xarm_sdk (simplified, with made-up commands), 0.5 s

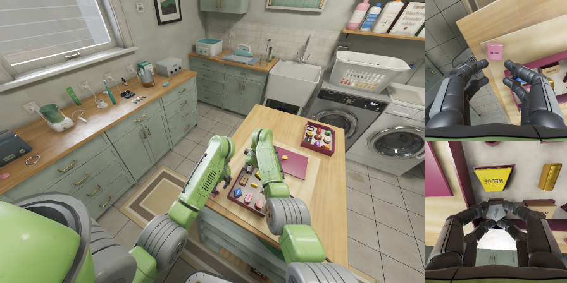R 638 -30 46, 11 5 -99, -95 29 -9, 22, tips 19 -19 147, 18 19 147, -18 7 147, -18 -6 147. L 456 100 103, 0 0 -100, 79 -61 0, 27, tips 18 21 147, 18 -22 146, -18 -22 146, -18 21 146. Base. Head 15 45. Camera 96 39 746, 69 17 -70, 26 -97 1
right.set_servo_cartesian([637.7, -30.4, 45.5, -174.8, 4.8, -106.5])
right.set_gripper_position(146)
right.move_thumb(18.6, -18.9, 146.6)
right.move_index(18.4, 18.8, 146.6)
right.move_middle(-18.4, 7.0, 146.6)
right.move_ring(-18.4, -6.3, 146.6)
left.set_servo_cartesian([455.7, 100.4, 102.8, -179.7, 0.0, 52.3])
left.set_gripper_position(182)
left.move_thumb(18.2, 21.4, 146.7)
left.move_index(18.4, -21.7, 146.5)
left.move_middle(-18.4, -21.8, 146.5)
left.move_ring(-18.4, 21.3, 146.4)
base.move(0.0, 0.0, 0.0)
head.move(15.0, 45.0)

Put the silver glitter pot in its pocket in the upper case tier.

right.set_servo_cartesian([637.5, -30.3, 45.4, -174.8, 4.9, -106.5])
right.set_gripper_position(44)
right.move_thumb(17.9, -14.0, 145.1)
right.move_index(18.4, 12.4, 144.6)
right.move_middle(-18.4, 4.1, 145.3)
right.move_ring(-18.4, -3.4, 145.3)
left.set_servo_cartesian([454.0, 104.3, 78.5, -179.8, -0.1, 52.0])
left.set_gripper_position(324)
left.move_thumb(18.2, 32.4, 146.7)
left.move_index(18.4, -32.7, 146.5)
left.move_middle(-18.4, -32.7, 146.5)
left.move_ring(-18.4, 32.3, 146.4)
base.move(-0.2, 0.0, 0.0)
